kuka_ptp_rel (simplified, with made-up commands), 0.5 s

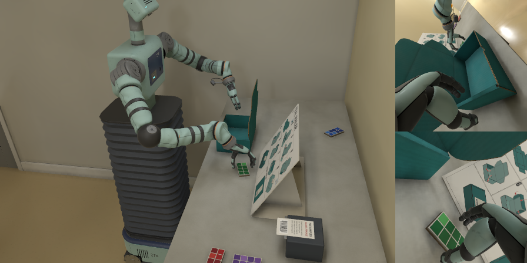R joints 36 52 -49 94 49 -60 50, 521 -261 27, 6 -13 -99, 96 29 2, 64, tips 12 1 105, 18 78 105, 3 78 105. L joints 33 47 -38 118 71 -75 10, 436 129 121, 24 8 -97, -42 91 -3, 45, tips 12 -10 104, 18 -68 105, 3 -68 106. Torso joints 347. Base. Camera 688 -1520 922, -24 84 -49, 97 23 -7

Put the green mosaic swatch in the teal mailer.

R: PTP_REL {A1 -0.64, A2 -1.47, A3 -0.52, A4 -2.27, A5 -1.89, A6 2.02, A7 -0.77}
R: GRIP(28.3)
R: SET_thumb({thumb_x -0.1, thumb_y 11.5, thumb_z 0.0})
R: SET_index({index_x -0.1, index_y -13.8, index_z 0.0})
R: SET_middle({middle_x 0.0, middle_y -11.3, middle_z 0.1})
L: PTP_REL {A1 0.09, A2 -0.07, A3 -0.04, A4 -0.17, A5 0.04, A6 0.01, A7 -0.07}
L: GRIP(45.1)
